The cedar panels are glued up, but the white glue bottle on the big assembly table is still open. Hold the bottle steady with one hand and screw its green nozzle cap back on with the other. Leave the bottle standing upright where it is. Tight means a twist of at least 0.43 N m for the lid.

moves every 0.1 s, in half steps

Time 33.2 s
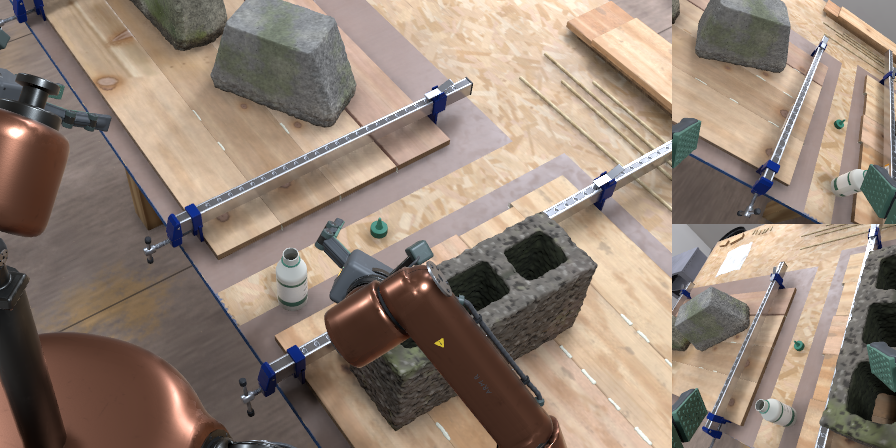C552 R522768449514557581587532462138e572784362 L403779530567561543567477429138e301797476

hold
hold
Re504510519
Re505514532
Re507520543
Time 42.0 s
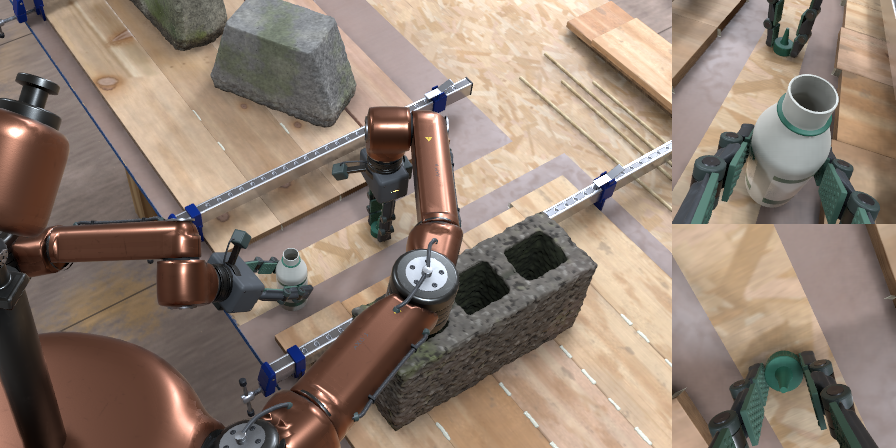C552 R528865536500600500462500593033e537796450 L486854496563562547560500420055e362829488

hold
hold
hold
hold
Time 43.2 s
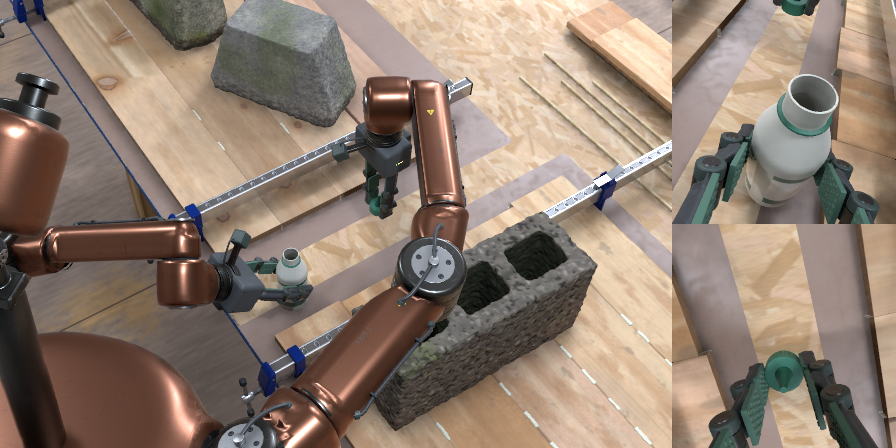C552 R527845535500600500444500583032e539785449 L486854496563562547560500420054e362829488

R460394460500450500500
R448404449497450501500
R437422437497450501500
R428440428497450501500
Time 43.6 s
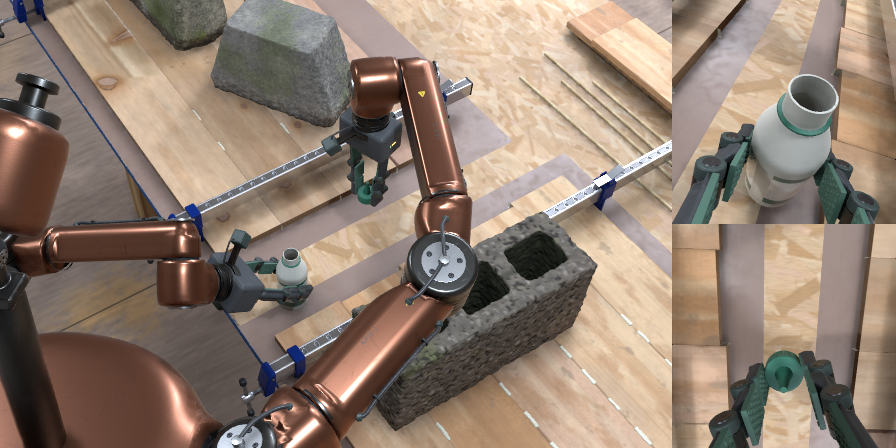C552 R519828528500600501421500562032e542778446 L486854496563562547560500420054e362829488

R421460421497450501500
R416476418497450501500
R414488414497452501500
R412496413499452502500
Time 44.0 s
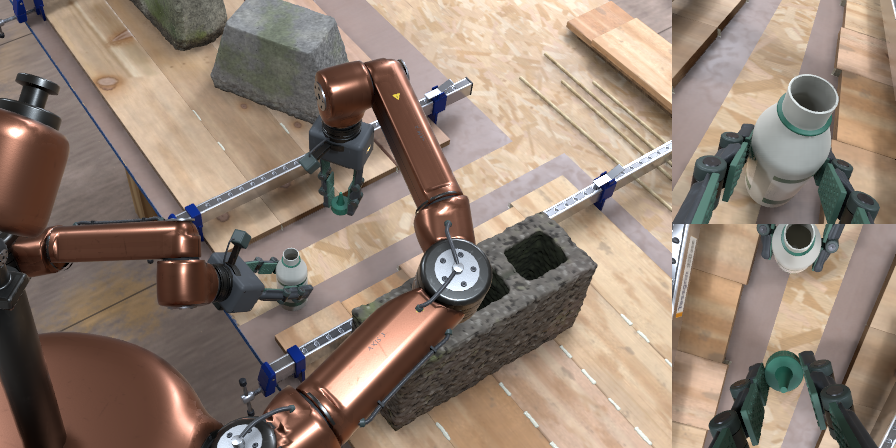C552 R507822516501600501408501539032e546776441 L486854496563562547560500420054e362829488

R412498413499450502500
R413500415499450502500
R420506423496454502500
R430512432496462502500
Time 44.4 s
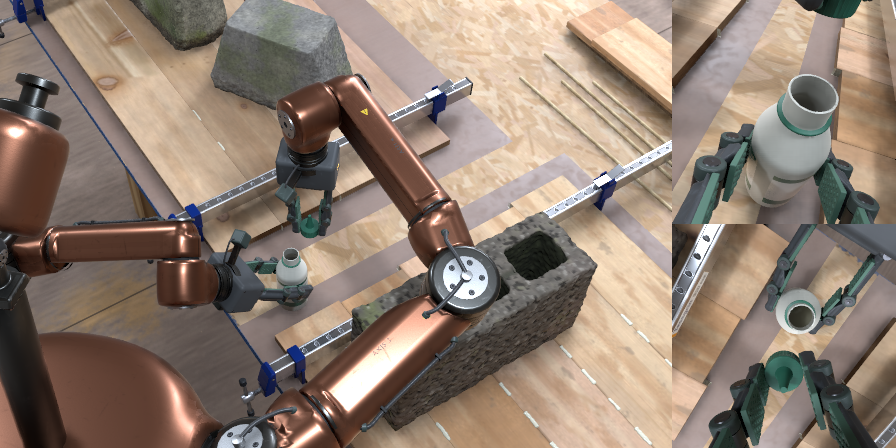C552 R493822503501600501401501513032e548777439 L486854496563562547560500420054e362829488

R451522452496474502500
R470526470
R486522485
R493512493500498500500
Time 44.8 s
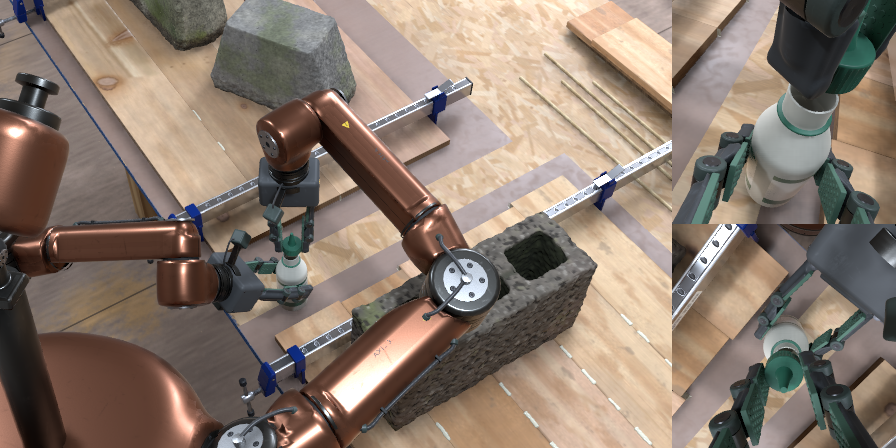C552 R487825497500600500400500502032e549779439 L486854496563562547560500420054e362829488

R497504498
hold
R500500500
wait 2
R498506499
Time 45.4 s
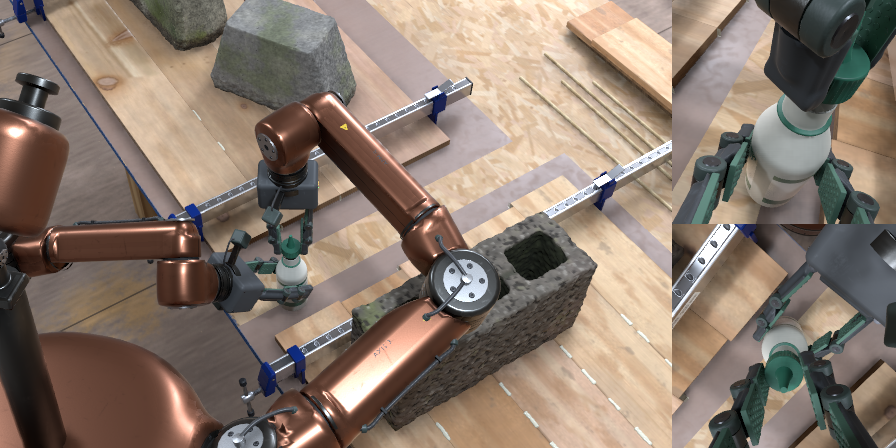C552 R487826497500600500400500501032e549779439 L486854496563562547560500420054e362829488

R498512499
R498518499
R498522499
R498524499
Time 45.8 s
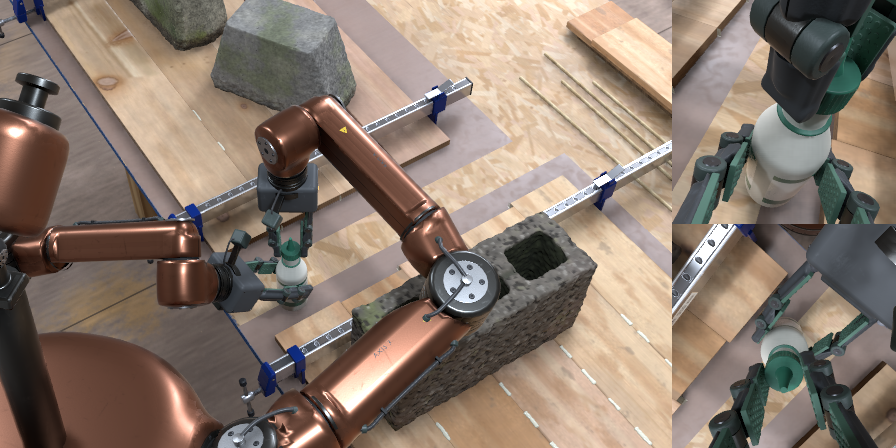C552 R487829497500600500400500501032e549780439 L486854496563562547560500420054e362829488

R500524500500504500500
R500516500500522500500
R500510500500548500500
R500504500500584500500
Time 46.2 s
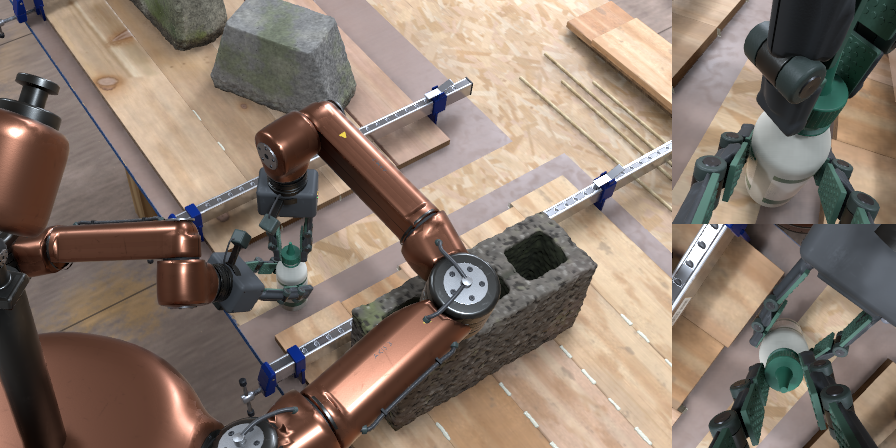C552 R487831497500600500401500510032e549782439 L486854496563562547560500420054e362829488

R500504500500612500500
R500504500500632500500
R500504500500640500500e502490497
R500504500500644500500
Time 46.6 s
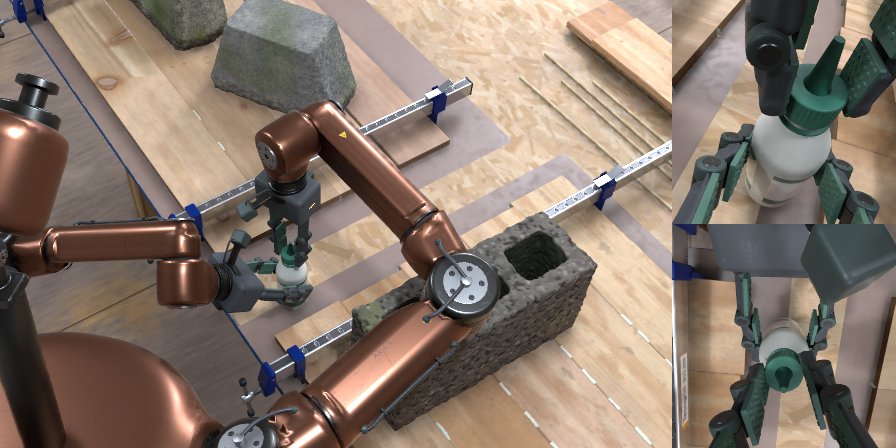C552 R487831497500600500426500567032e549781439 L486854496563562547560500420054e362829488

R500504500500644500500
R500504500500646500500
R500504500500646500500
R498504499500646500500
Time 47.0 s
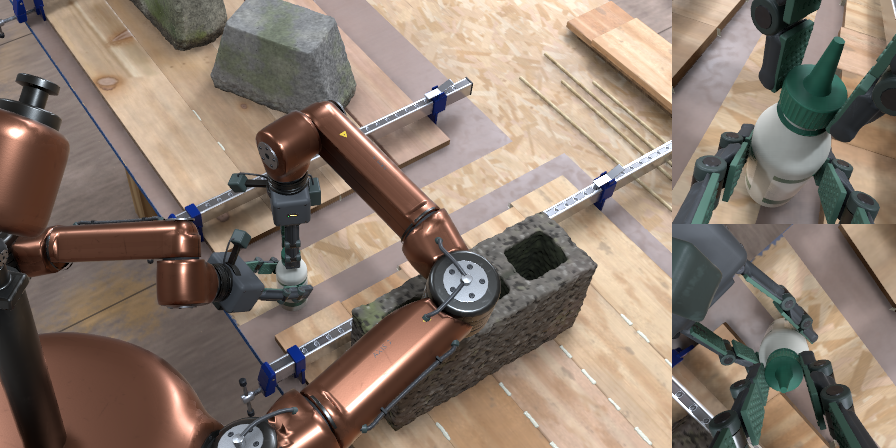C552 R487831497500600499494501600032e549780439 L486854496563562547560500420054e362829488

R498504499501646498500
R498504499501644498500
R500504500500644500500
R500504500500644500500
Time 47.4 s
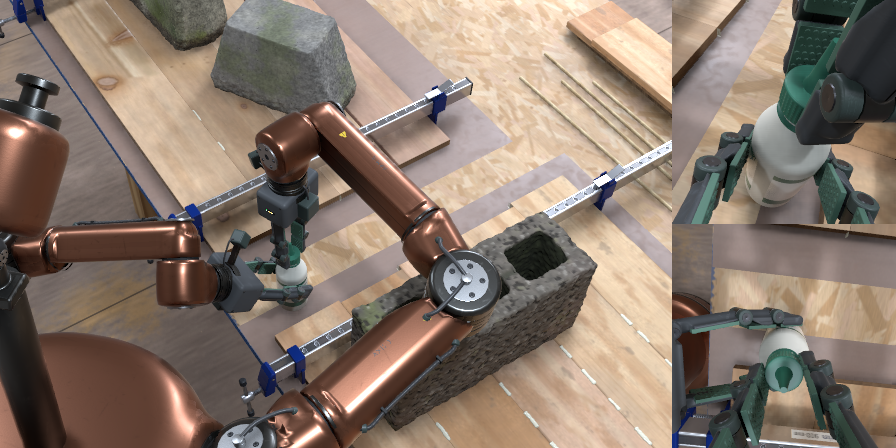C552 R487831497500600500565500576032e549779438 L486854496563562547560500420054e362829488

R500504500500646500500
R500504500500646500500e498486499
R500504500500646500500
R500504500500646500500
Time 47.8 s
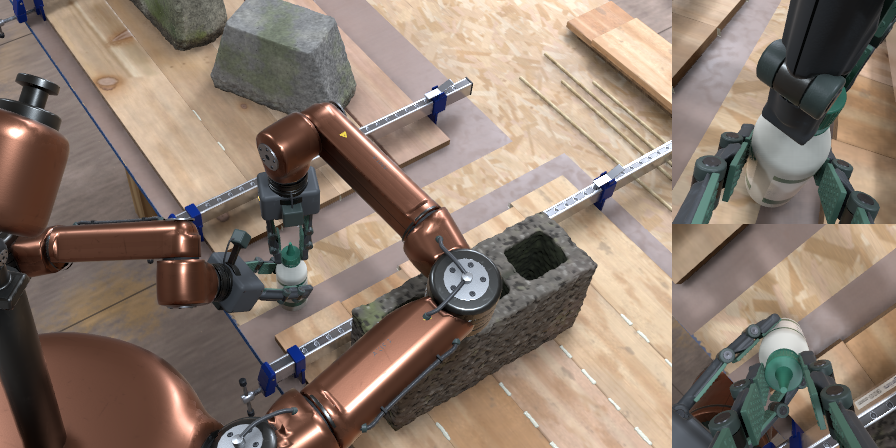C552 R487832497500600500600500508032e550777438 L486854496563562547560500420054e362829488

R500504500500646500500
R500504500500644500500
R500504500500644500500
R500504500500644500500
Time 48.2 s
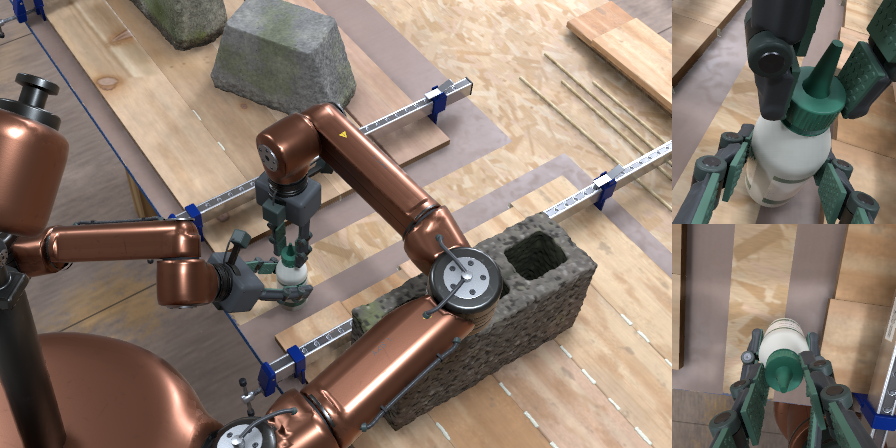C552 R487832497500600500577500436032e550776437 L486854496563562547560500420054e362829488

R500504500500644500500
R500504500500634500500
R500504500500620500500
R500504500500598500500
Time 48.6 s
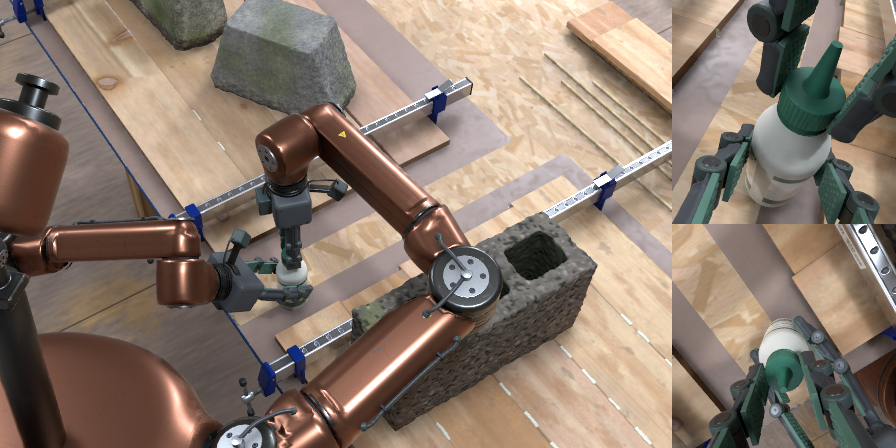C552 R487832497500600501516501401032e550775437 L486854496563562546559500419054e361829488

R500504500500578500500
R500504500500552500500
hold
L498500499500496500500
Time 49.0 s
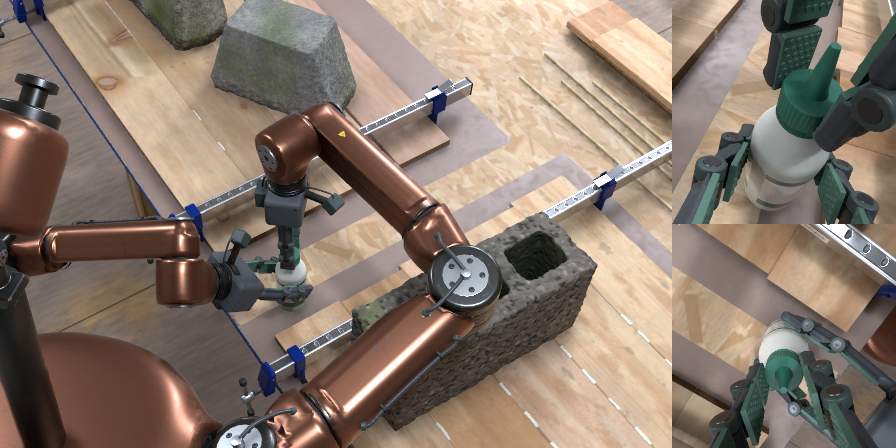C552 R486832497500600500484500401032e549775437 L486854496563562546559500419054e361828488

hold
hold
hold
R503504499500526500500
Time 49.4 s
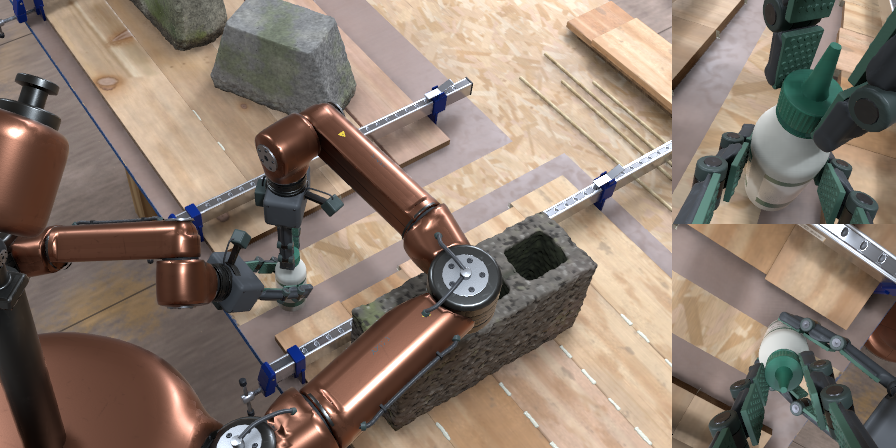C552 R486832497500600500482500402032e549775437 L486854496563562547559500419053e361829488

R503504499500544500500
R503504499500546500500
R502504501
hold
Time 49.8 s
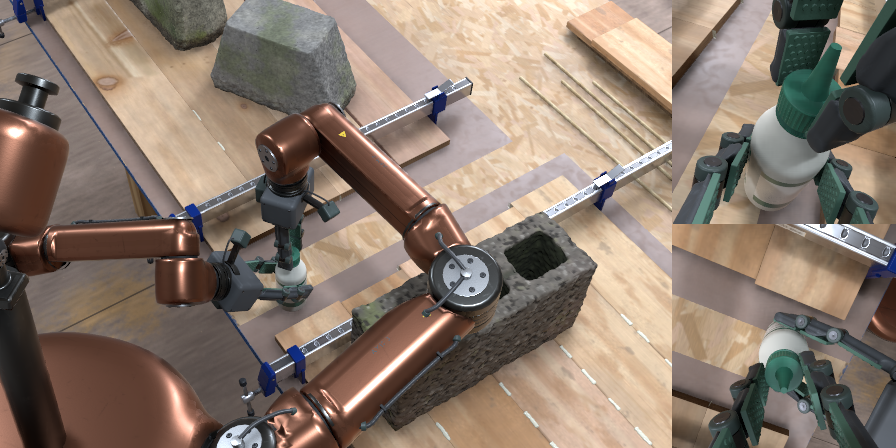C552 R486832497500600500465500406032e550775437 L486854496564562545558500418053e361828488

hold
hold
hold
R502504501500508500518 L498500499500494500519
hold
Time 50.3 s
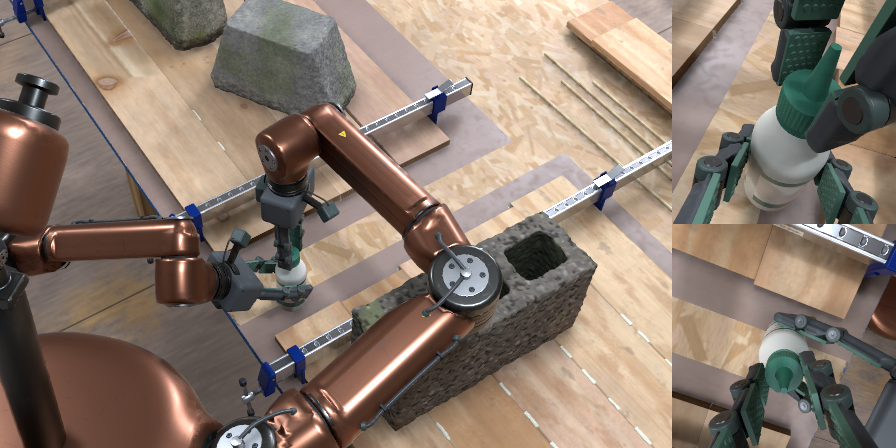C552 R486832497500600500464500407034e549775437 L486854496564562545558500418055e361828488

hold
hold
hold
hold
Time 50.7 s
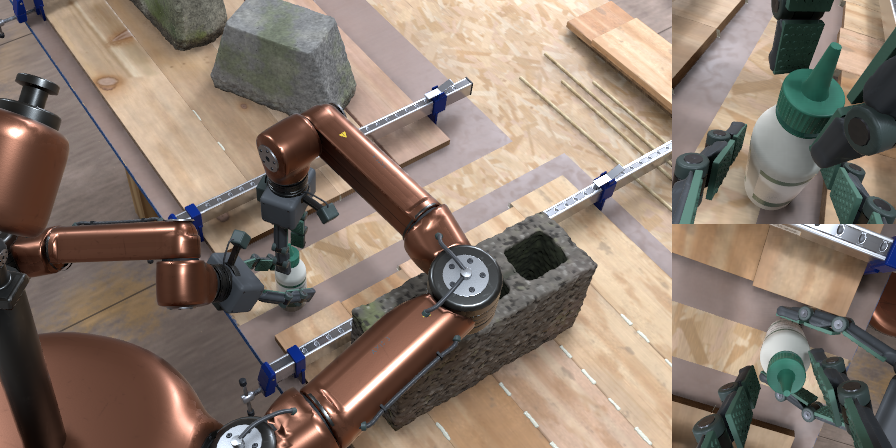C552 R487832497500600500461500408050e550775437 L486854496563562547560500420072e361829488

R500486500501500498508 L495494497500500500510
R500464500 L488488492
R498440499506496499513e497464493 L479478485500500500515
R499426497514490497500 L468470476
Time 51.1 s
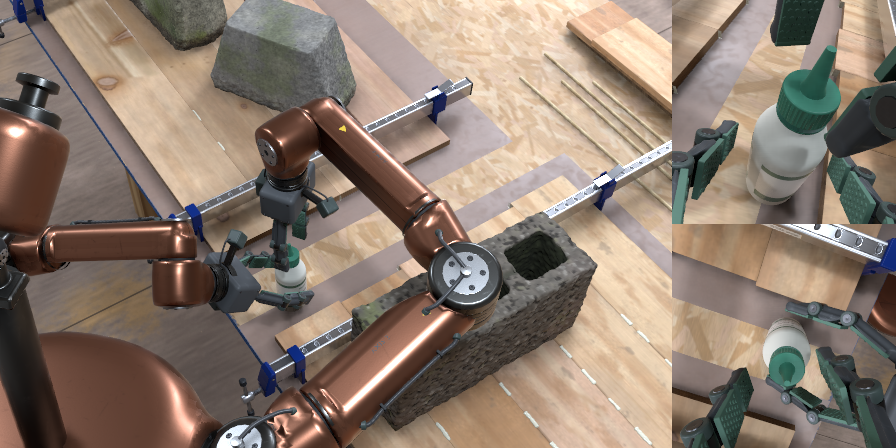C552 R487827497500600501462501408064e549773437 L484852495563562547560500420088e361828488

R499426494524484497504 L462462471500500500508
R498432492532480495500 L459460467
R499440487538476494505 L457458468500500500509e479476512
R499446480541474494500 L457458468e482476512
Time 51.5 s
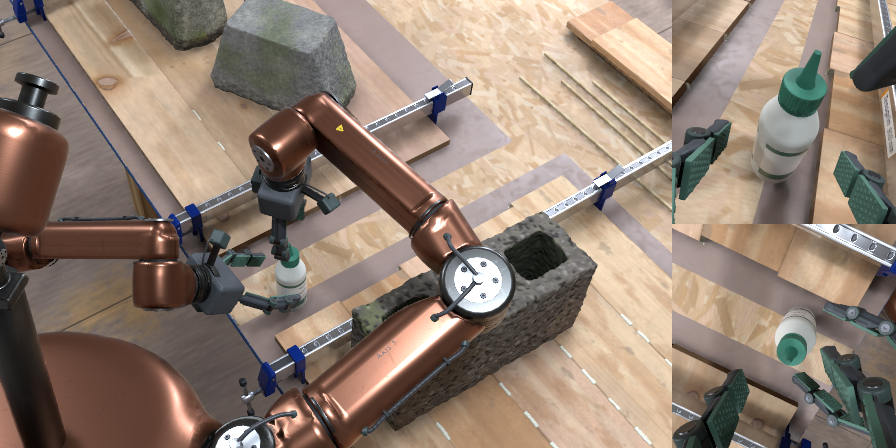C552 R487817496502598519472518406072e552767432 L478846490563562547560500420101e357826489

R498450474542474492500 L457458468
R497452469541474490500 L458458466
R496456463540476488500 L457456468
R497460462541476487500 L457458468
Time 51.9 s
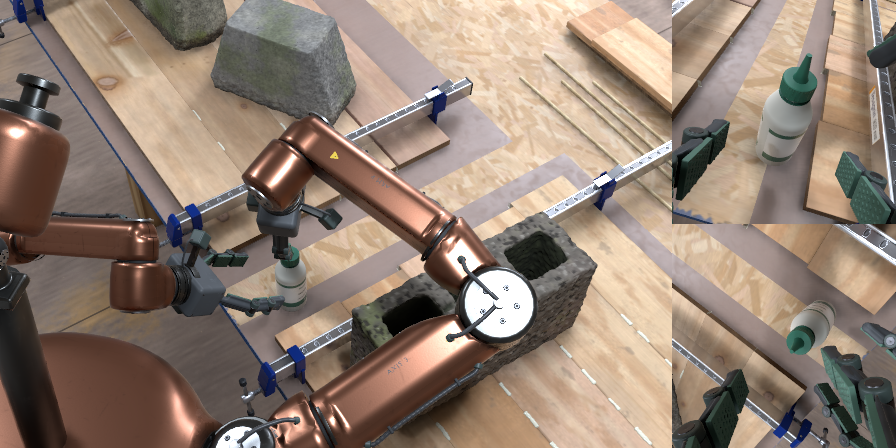C552 R486809491503591540487540409072e557763422 L471839485564561547560500420101e354822491

R498462460539478486500 L458458469
R498464460539478486500 L461460468
R496466463533480487500 L466464472
R496472471528484488500 L473472479
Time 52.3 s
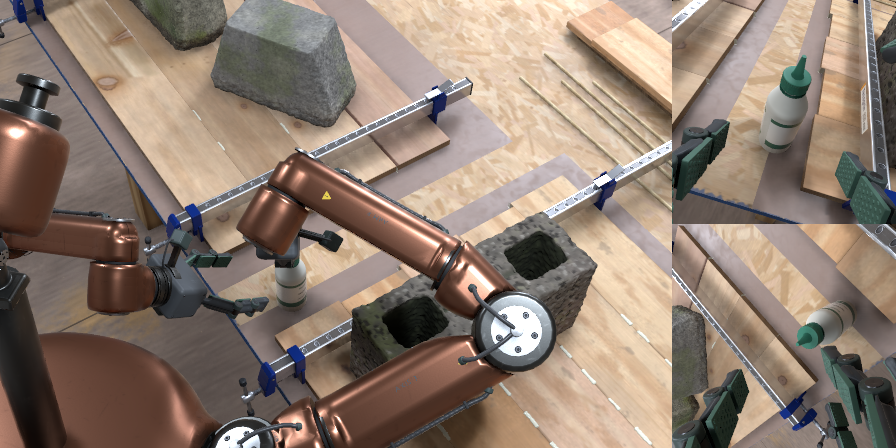C552 R486804485504581559501559419072e561760411 L465833481564561547559500420101e352819492

R498480479518490491500 L480480486
R498490489511494495500
R499496494
hold
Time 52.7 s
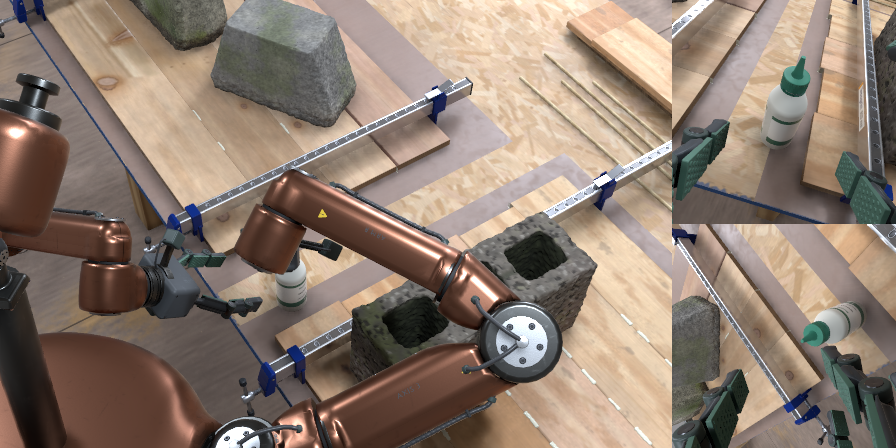C552 R486802483504577564505564423072e562759407 L463831479563562547560500420101e351818492

hold
hold
hold
hold
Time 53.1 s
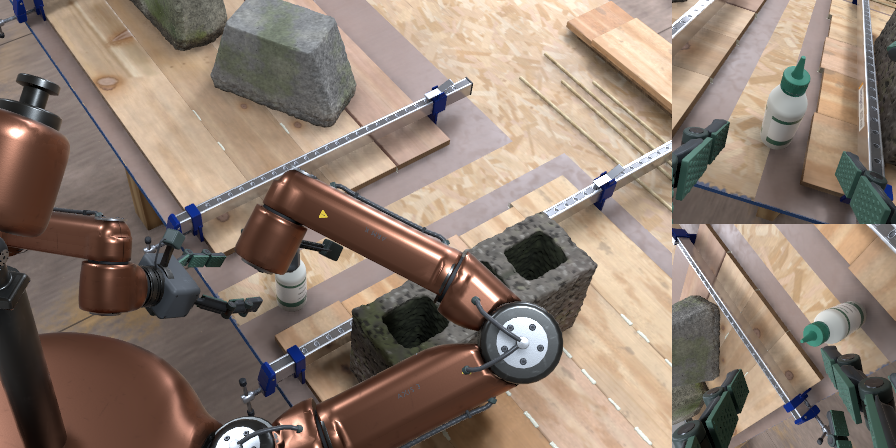C552 R486802483504577564506564423072e563759407 L463831479563562547560500420101e351818492

hold
hold
hold
hold
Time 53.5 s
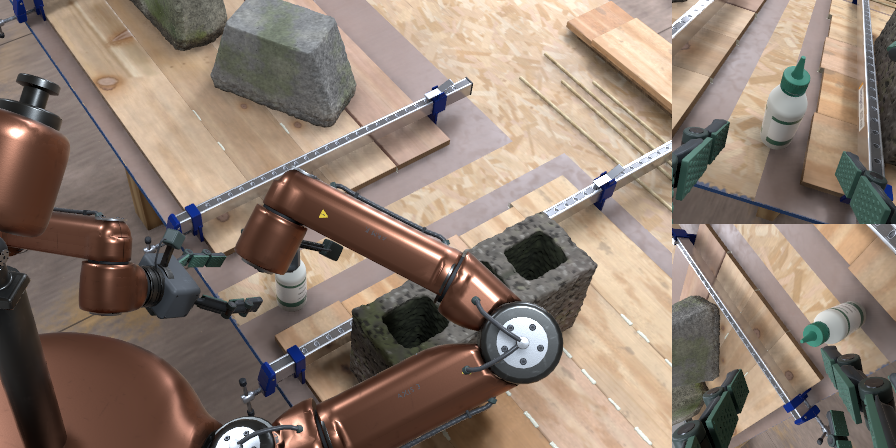C552 R486802483504577564505564423072e563759407 L463831479563562547560500420101e351818492

done
